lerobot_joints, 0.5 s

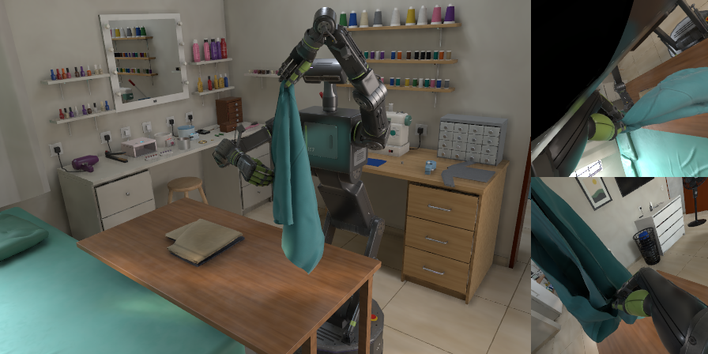R joints 65 32 -53 94 -69 55 -146, 466 34 1148, -53 73 -42, 81 58 0, 0, tips 14 43 126, 21 53 126, 4 45 125, -13 47 122, -28 49 109. L joints 130 18 -67 36 132 -115 -110, 464 107 1466, 53 -42 -74, 80 54 26, 0, tips 15 -45 124, 22 -53 126, 3 -48 124, -12 -46 122, -28 -49 109. Torso joints 458. Base. Camera 1557 911 1644, -72 -61 -34, -63 78 -5
{"right_j1.pos": 65.2, "right_j2.pos": 31.9, "right_j3.pos": -53.0, "right_j4.pos": 93.7, "right_j5.pos": -69.3, "right_j6.pos": 55.0, "right_j7.pos": -146.4, "right_grip.pos": 0, "right_thumb_x.pos": 14.5, "right_thumb_y.pos": 42.8, "right_thumb_z.pos": 125.5, "right_index_x.pos": 20.5, "right_index_y.pos": 53.3, "right_index_z.pos": 126.5, "right_middle_x.pos": 4.3, "right_middle_y.pos": 45.3, "right_middle_z.pos": 125.1, "right_ring_x.pos": -12.8, "right_ring_y.pos": 47.4, "right_ring_z.pos": 121.8, "right_little_x.pos": -27.7, "right_little_y.pos": 48.8, "right_little_z.pos": 108.8, "left_j1.pos": 130.2, "left_j2.pos": 17.8, "left_j3.pos": -67.3, "left_j4.pos": 36.5, "left_j5.pos": 131.8, "left_j6.pos": -115.5, "left_j7.pos": -110.1, "left_grip.pos": 0, "left_thumb_x.pos": 14.7, "left_thumb_y.pos": -44.7, "left_thumb_z.pos": 124.0, "left_index_x.pos": 22.1, "left_index_y.pos": -52.9, "left_index_z.pos": 126.4, "left_middle_x.pos": 2.7, "left_middle_y.pos": -48.1, "left_middle_z.pos": 124.3, "left_ring_x.pos": -12.4, "left_ring_y.pos": -46.5, "left_ring_z.pos": 122.0, "left_little_x.pos": -28.0, "left_little_y.pos": -49.0, "left_little_z.pos": 109.3, "t1.pos": 458.0, "forward.pos": 0.0, "left.pos": 0.0, "turn_left.pos": 0.0}

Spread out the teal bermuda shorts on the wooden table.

{"right_j1.pos": 65.4, "right_j2.pos": 31.9, "right_j3.pos": -53.1, "right_j4.pos": 94.3, "right_j5.pos": -69.6, "right_j6.pos": 54.7, "right_j7.pos": -145.7, "right_grip.pos": 0, "right_thumb_x.pos": 18.5, "right_thumb_y.pos": 75.4, "right_thumb_z.pos": 110.8, "right_index_x.pos": 19.5, "right_index_y.pos": 34.1, "right_index_z.pos": 118.1, "right_middle_x.pos": 4.8, "right_middle_y.pos": 38.5, "right_middle_z.pos": 120.8, "right_ring_x.pos": -12.8, "right_ring_y.pos": 47.3, "right_ring_z.pos": 121.8, "right_little_x.pos": -27.6, "right_little_y.pos": 48.7, "right_little_z.pos": 108.7, "left_j1.pos": 130.3, "left_j2.pos": 17.7, "left_j3.pos": -67.3, "left_j4.pos": 36.4, "left_j5.pos": 131.8, "left_j6.pos": -115.6, "left_j7.pos": -110.2, "left_grip.pos": 0, "left_thumb_x.pos": 21.7, "left_thumb_y.pos": -87.7, "left_thumb_z.pos": 95.5, "left_index_x.pos": 17.9, "left_index_y.pos": -24.2, "left_index_z.pos": 111.5, "left_middle_x.pos": 4.9, "left_middle_y.pos": -37.5, "left_middle_z.pos": 117.9, "left_ring_x.pos": -12.4, "left_ring_y.pos": -46.4, "left_ring_z.pos": 122.1, "left_little_x.pos": -27.9, "left_little_y.pos": -49.0, "left_little_z.pos": 109.3, "t1.pos": 458.0, "forward.pos": 0.0, "left.pos": -0.1, "turn_left.pos": 0.0}
